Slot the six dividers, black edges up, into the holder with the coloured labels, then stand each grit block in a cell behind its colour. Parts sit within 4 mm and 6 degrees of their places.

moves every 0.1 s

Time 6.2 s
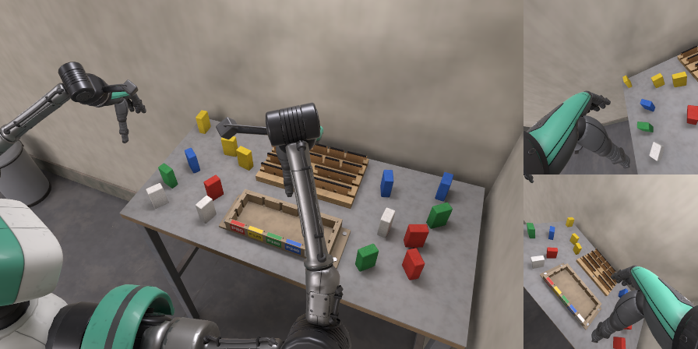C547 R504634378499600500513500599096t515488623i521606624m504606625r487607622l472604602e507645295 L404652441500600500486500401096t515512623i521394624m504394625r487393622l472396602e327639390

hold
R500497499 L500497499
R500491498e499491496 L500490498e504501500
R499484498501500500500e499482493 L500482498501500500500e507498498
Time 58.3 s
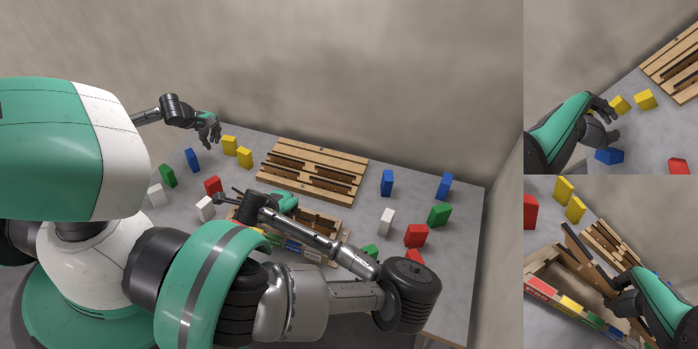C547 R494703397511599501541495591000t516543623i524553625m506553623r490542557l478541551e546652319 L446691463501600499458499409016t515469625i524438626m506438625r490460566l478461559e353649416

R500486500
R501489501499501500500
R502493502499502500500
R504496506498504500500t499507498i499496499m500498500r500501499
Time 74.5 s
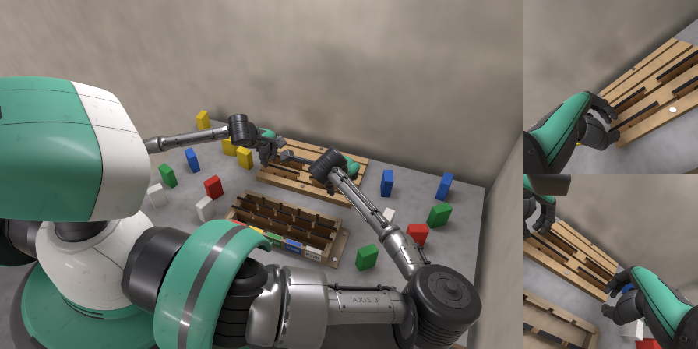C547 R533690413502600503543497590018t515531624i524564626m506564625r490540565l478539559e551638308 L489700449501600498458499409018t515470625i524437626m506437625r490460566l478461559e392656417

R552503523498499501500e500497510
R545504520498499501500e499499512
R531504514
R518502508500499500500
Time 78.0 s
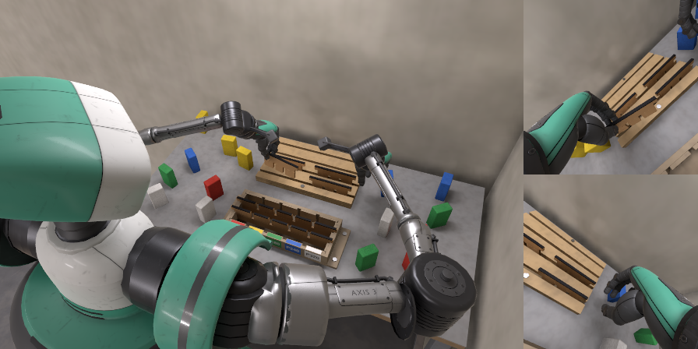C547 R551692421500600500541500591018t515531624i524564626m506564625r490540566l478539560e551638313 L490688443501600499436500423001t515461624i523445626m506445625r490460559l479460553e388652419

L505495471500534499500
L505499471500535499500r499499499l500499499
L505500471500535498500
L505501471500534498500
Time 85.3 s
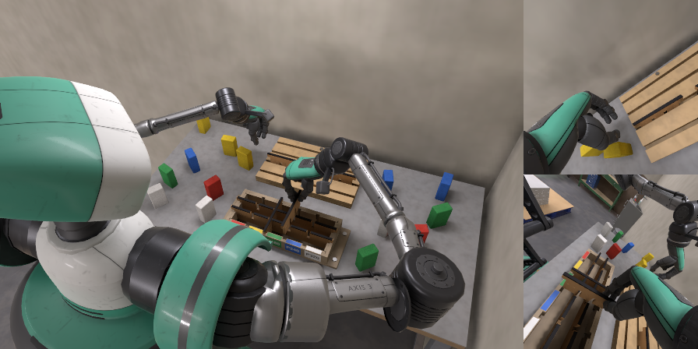C547 R506693408493600501411493546001t514538624i524554626m506555625r490543556l478541551e550642317 L482691464502600499458500409018t515470625i524437626m507437625r490460566l479461559e388650420

R500499500 L504501498
L509504496
R500503500 L517510492499500501500
R500507499 L522515490
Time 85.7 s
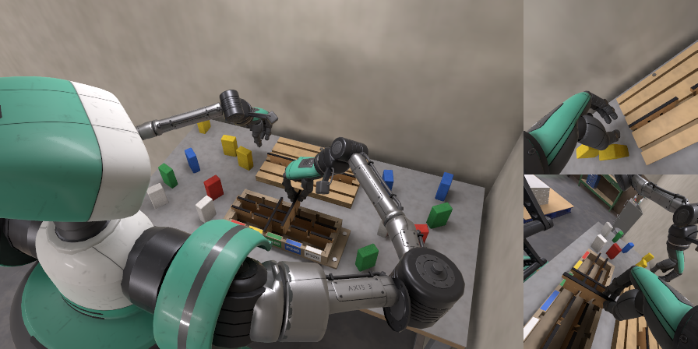C547 R506693408493600501411493546001t514538624i524554626m506555625r490543556l478541551e550642317 L486693463501600498458499409018t515470625i524437626m507437625r490460566l479461559e391650420

R500511499 L523519489
R500511500 L519520491
R499513500 L511519494500499500500
R499514500 L504517498
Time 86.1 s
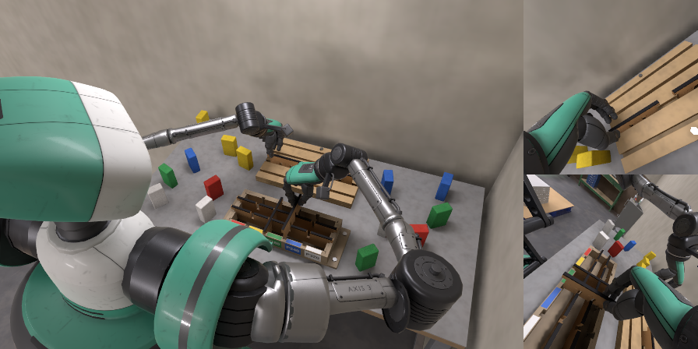C547 R506698407493600501411493546001t514538624i524554626m506555625r490543556l478541551e549643317 L494701459500600498458498409018t515470625i524437626m507437625r490460566l479461559e399653417

R500517500 L500513500500500500500
R500518500 L500509500
R500515500
R500510500
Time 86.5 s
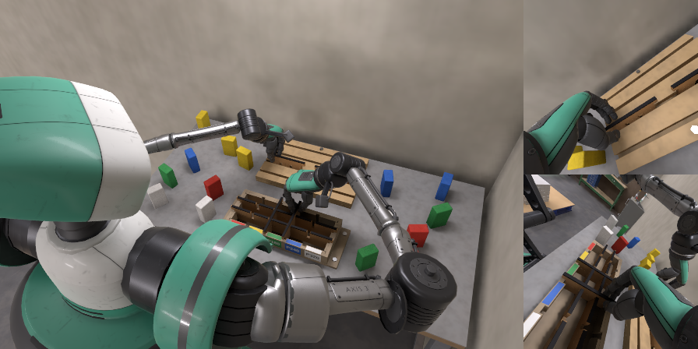C547 R506705407493600501411493546001t514538624i524554626m506555625r490543556l478541551e548646317 L494705459500600498458498409018t515470625i524437626m507437625r490460566l479461559e400654416

R500505500
hold
hold
hold
Rt501508498i499496499m500497499 L500501500t500493500i500506500m500505500
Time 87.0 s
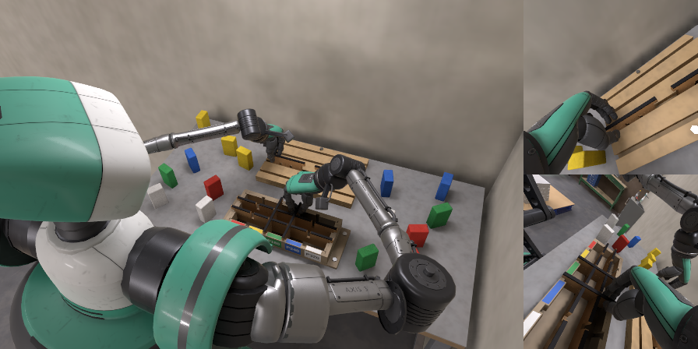C547 R506706408493600501411493546001t514538624i524554626m506554625r490543556l478541551e548646318 L494705459500600498458498409018t515470625i524437626m507437625r490460566l479461559e400654416

R500500500t499500500i500499500m500499500
R500499500t500499500i500501500m500501500 Li500506499m500505500
R500497500t500499500i500502500m500502500 Lt500494499i500507499m500505500
R500491500t500499500i500503500m500503500 Lt500494500i500506500m500505500
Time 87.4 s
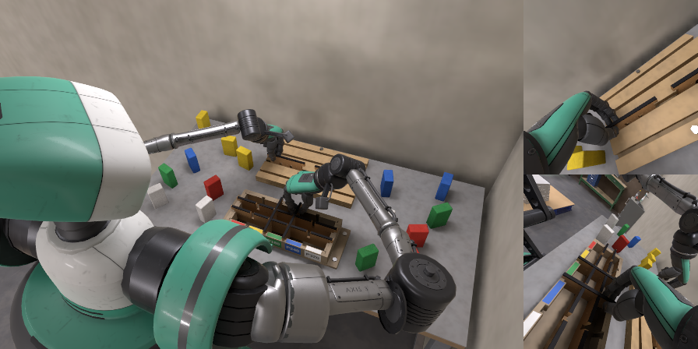C547 R506705407493600501411493546005t514536625i524555626m506556625r490543556l478541551e548646317 L494705459500600498458498409004t515463625i524444625m507443625r490460566l479461559e400654416

R501484500t500498500i500503500m500503500 Lt500498500i500501500m500505500
R503483502500503500500t500493499i500509499m500507500r500500503l500500502 Lt501497498i499501499m500501499
R507486505500508500500t501495499r500499504l500499503 Lt501491496i498504498m499503498r500500499l500500499
R513491511500517500500i500506500r500498507l501498506 Lt502485495i498507498m499505497r500500497l500500497
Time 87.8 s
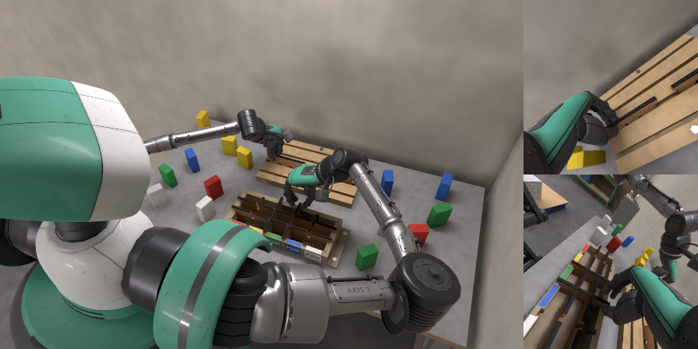C547 R508700408493600501414493550016t514531624i524562626m506562625r490542558l478541552e549644317 L494705459500600498458498409003t515462624i524444625m507444625r490460566l479461559e400654416

R520496516500525499500i500502500l500499504 L500499500t502484494i498508497m499506497
R526499520499530498500r499500503e503492495 L500491500t502485495r500500497
R528500522499533498500r500500502l500500502e503491497 L500481499500501500500m500507497r500500497l501499498
R529500523499535498500i500499500r500500502 L499467496500504500500l501499498
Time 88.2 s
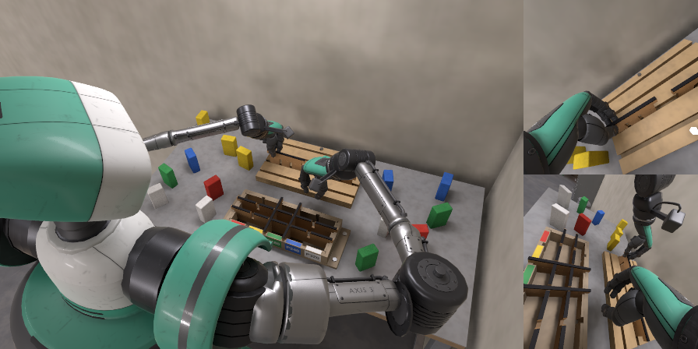C547 R519699417496600502445496583019t515530624i524564626m506563625r490541564l478540557e550641315 L494700459500600498458498409001t515461624i523445625m506444625r490460562l479460556e399653416

R529500523499535498500r500499503 L498460491500509500500r500500497l501499498e489485510
R529499523499535498500l501500502 L496464484501517500500t501486495r500500497l500500498
R529500523499535498500 L494476476501526500500
R529500523499535498500 L492489470500532499500r500499497l500500498
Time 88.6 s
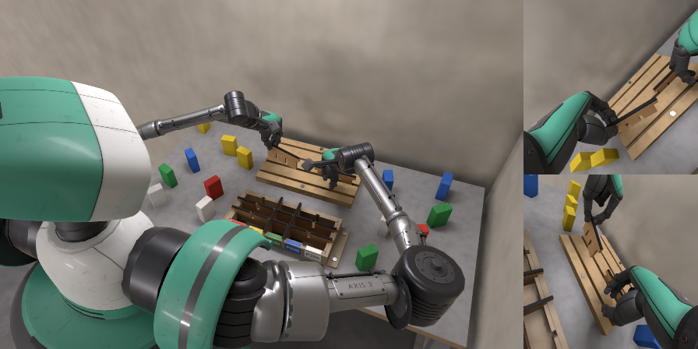C547 R531699426498600501491499600018t515530624i524563626m506563625r490540566l479539559e550641318 L492687451500600500434500425001t515461624i523445625m507444625r491460559l479460553e392649420

R529499523499534498500 L492496468500534499500
R527500522499532499500 L492500467500535499500
R525501520499529499500 L492501467500536499500r499499499l500499499
R519504515499522499500 L492501467500536499500
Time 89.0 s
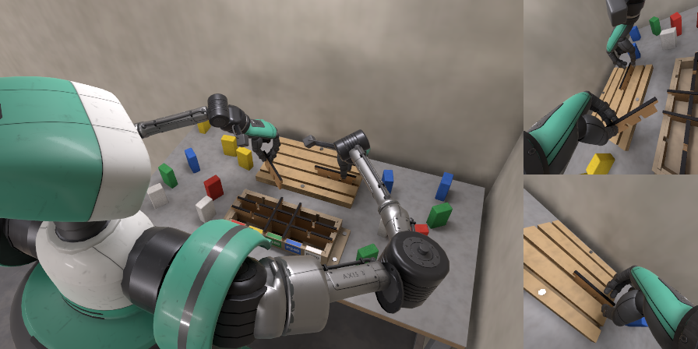C547 R542699435499600500533500594018t515530624i524563626m506563625r490540566l479540559e548643326 L488687438501600500406501465001t514461624i523445625m507444625r490459557l479459552e382650420

R511506509499514499500 L492500467499536498500e485498500
R505505504499507499500 L493501466499536498500r500498499
L493502467499536499500
L493505468499534499500
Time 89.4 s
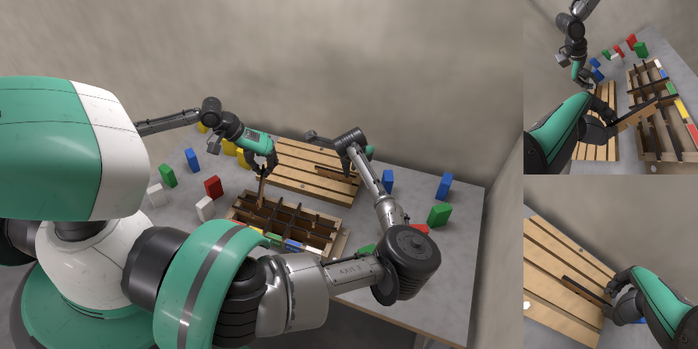C547 R544701436500600499542501591018t515530624i524563626m506563625r490540566l479540559e546644329 L485688425503600499401503515001t514461624i523445625m507444625r490457556l478458551e377650420

L494505472499530499500
L495504480499522499500
L497502488499514500500
L498501494
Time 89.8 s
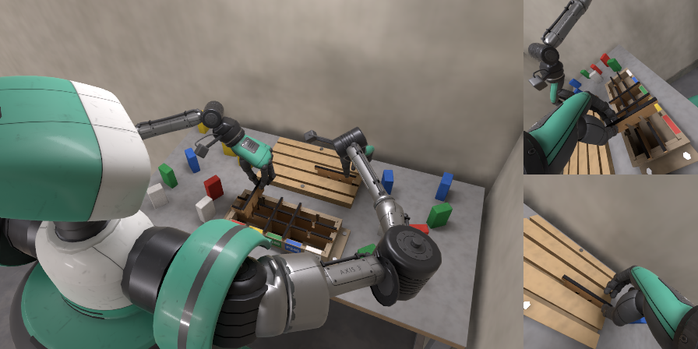C547 R544701436500600499541501591018t515530624i524563626m506563625r490540566l479540559e546644329 L483689418504600498409504541001t514461624i523445625m507444625r490457556l478458551e378652420

L500501498499502500500
hold
L500500500
Rt500501501i500498500m500498500
R500501499t500502500i499497499m500498499 L500504500499499501500
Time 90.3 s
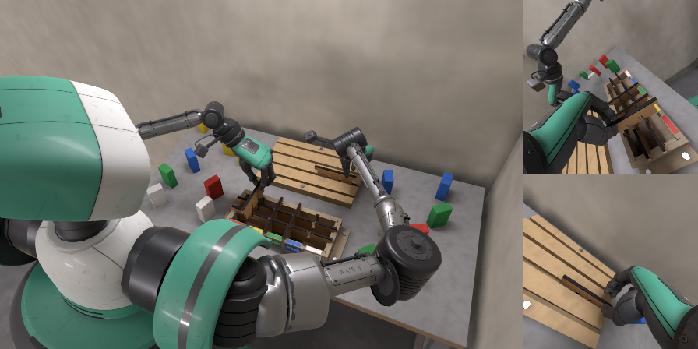C547 R544701436500600499541501591018t515530624i524563626m506563625r490540566l479540559e546644329 L483689417504600497410505542001t514461624i523445625m507444625r490457556l478458551e378652419

R500503499t501507498i499495498m500496498r500500498l500500498 L500509500499498502500
R499505499t500502500i500499500m500499500r500500499l500499500 L500511500499498502500
R499507500i500501501r501500500 L500510500
R500509500r500500501l500500501 L500510500
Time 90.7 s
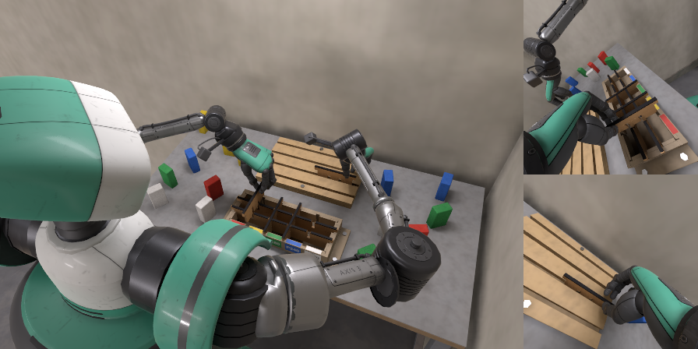C547 R544702436500600499541501591011t516534624i523560625m506561625r490540565l479539559e546644329 L483693417502600496409503540001t514461624i523445625m507444625r490457556l478458551e378653419

R500509500i500501500 L499511500
R500507499 L499513500
R500504499 L499515500
L500517499
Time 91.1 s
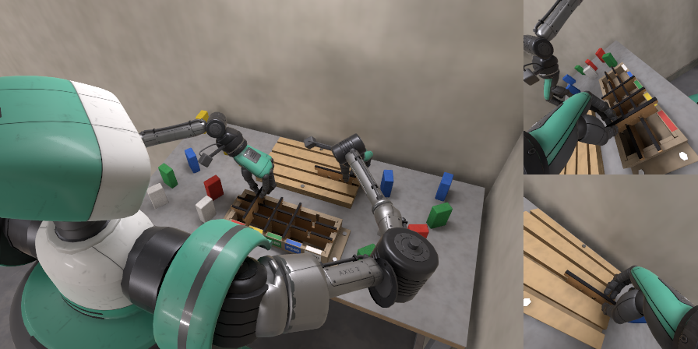C547 R544706436500600499541501591014t515533624i523561625m506561625r490540566l479539559e545646329 L483699417502600496409503540001t514461624i523445625m507444625r490457556l478458551e378656418

L500518499
L500515500
L500510500
L500505500
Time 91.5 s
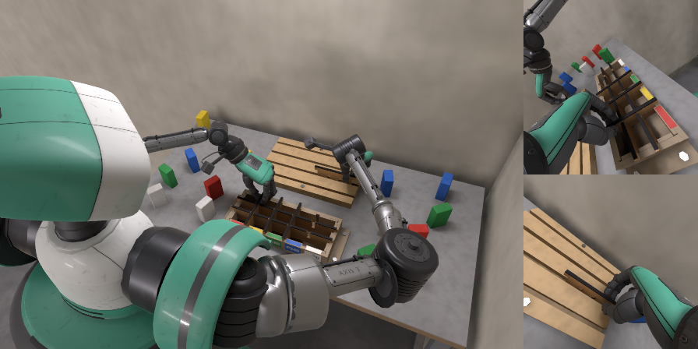C547 R544706436500600499541501591014t515533624i524561625m506561625r490540566l479539559e545646329 L483705417502600496409503540001t514461624i523445625m507444625r490457556l478458551e379658417

hold
hold
hold
R500501501t500505500i500495500m500495500 Lt500493498i500503499m499503499
L499500500t500499500i500500501m500500501
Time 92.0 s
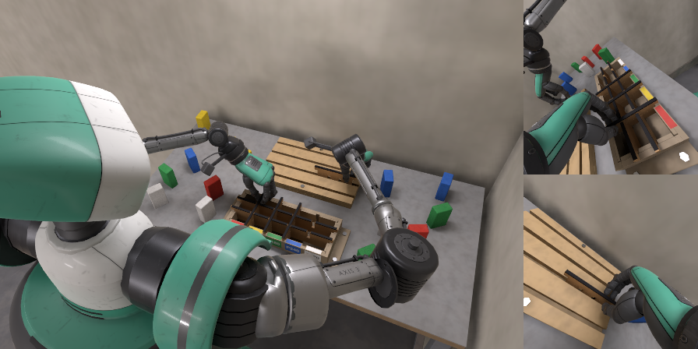C547 R544706436500600499541501591012t515533625i524561625m506560625r490540566l479539559e545646329 L483705417502600496409503540001t514461624i524445625m507445625r490457556l478458551e378658416

R500501500t500505500i500495500m500495500 Lt500501500i500499500m500499500
Rt500505500i500495500m500495500 L500498500t500501500i500498500m500498500
Rt500501500i500495500m500495500 L500491500t500502499i500498499m500497499
Rt500502499i500499499m500499499 L499482501t500502500i500497500m500497500e498491505
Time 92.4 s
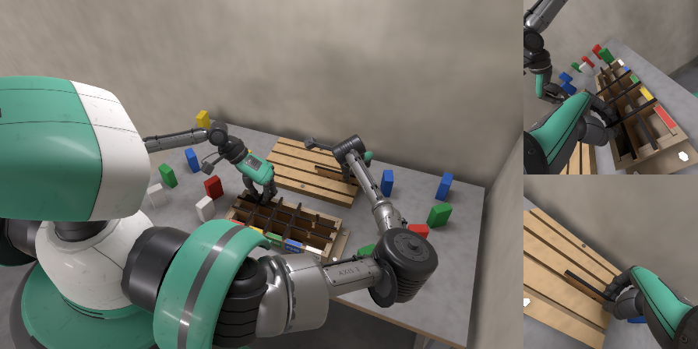C547 R544706436500600499541501591003t515537625i524555626m506555626r490540566l479539559e545646329 L483704417502600496409503540005t514463625i524443625m506443625r490457556l478458551e378658417

Rt501508497i499498498m500498498r500500499l500500499 L494476505500497500500t500508500i500492500m500492500r500502504l500501502e492488507
Rt501515495i499497498m500496497r500500497l501500497 L487475511500493500500t501513500i500487500m500487500r500501504l500502505
Rt501516494i499494498m500494497 L473483522501487500500t501514500i500487500m500487500r500502507l500501504
R499497500t501514495r500500497 L460492532501482501500i500491500
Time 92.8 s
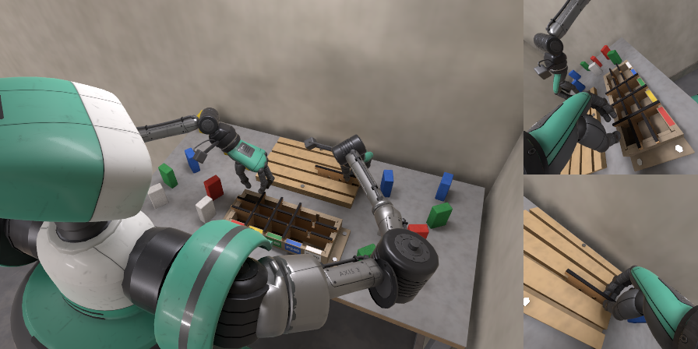C547 R544706436500600499541501591002t515539624i524556625m507555625r490540564l479539557e545646329 L478695422502600497405503531029t515475624i524431625m507431625r490459560l478460555e372653419

R499491500i498493497r500500497l501500498e502493500 L451499538500478501500r500500503l500500502
R499481500l501500498 L449500541500476501500r500500502
R498468497500496500500r500500497l500500498 L447500542500475501500r500500502
R495459493500491500500i499493498m499493497r500500497l500500498 L447500542501475501500l500500502
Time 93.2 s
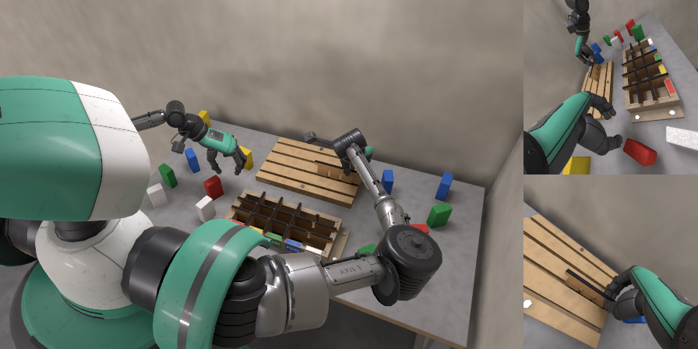C547 R544701436500600499541501591001t515539624i523556625m507555625r490540561l479539555e547643328 L460695436502600497400502503037t515479624i524427625m507427625r490459564l478460557e353649415

R490464486501482500500 L447500543501475502500r500500502
R485477479501474500500r500501497l500501498 L448500542500476502500l501500501
R482490474501468500500 L451500540500477501500l501500501e473484488
R481497473501466501500 L456501536500479501500
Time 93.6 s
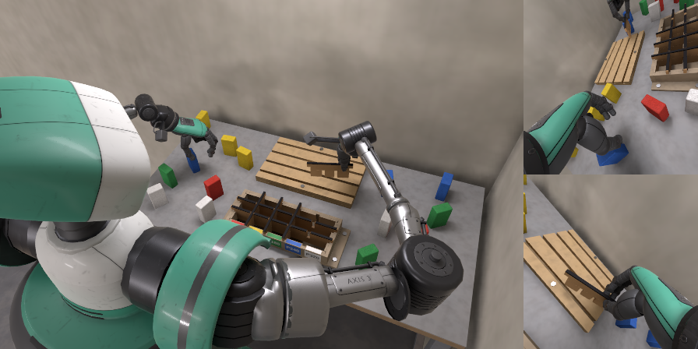C547 R539689430501600500514500599001t515539624i524555625m506555625r490540558l479540553e550638319 L439695454501600498405500468037t515480625i524427625m507427625r490459566l478460559e339644410

R481500473501465501500r500501499l500501499 L468504526500485501500l500501501
R481500473501464501500 L480506516500491501500
R480501473501464501500 L491505507
R480501472501464501500r499501499l500501499
